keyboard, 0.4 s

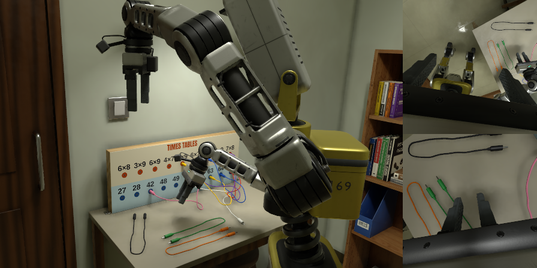R -59 560 1203, -45 88 -13, -29 0 96, 26. L -151 145 864, 0 100 0, 9 0 100, 110. Base. Camera 668, 1 25 97, 100 -3 0

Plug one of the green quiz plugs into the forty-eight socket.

R> a13 f44 s63 q19
